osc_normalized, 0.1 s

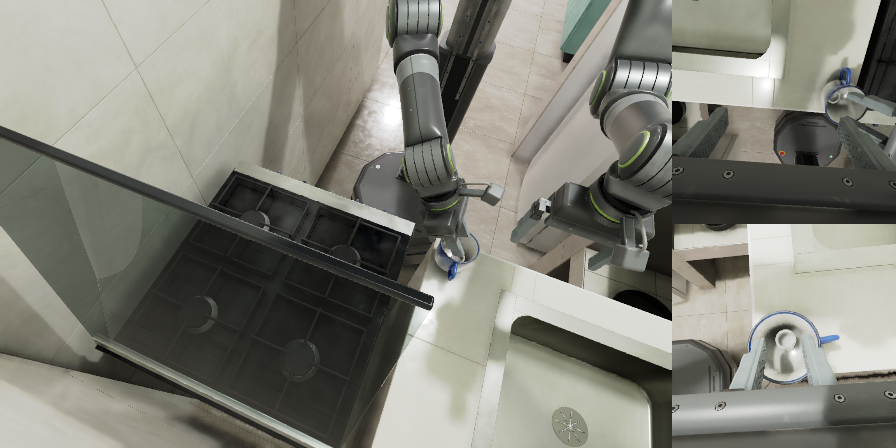R 615 117 136, 1 53 -85, 100 -1 1, 35. L 641 236 253, 0 0 -100, 0 -100 0, 110. Camera 1006 -5 748, -47 -16 -87, -38 92 4

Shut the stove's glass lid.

[0.004, -0.010, 0.045, 0.000, 0.000, 0.000, 0.36, 0.000, 0.000, 0.000, 0.000, 0.000, 0.000, -1.00]
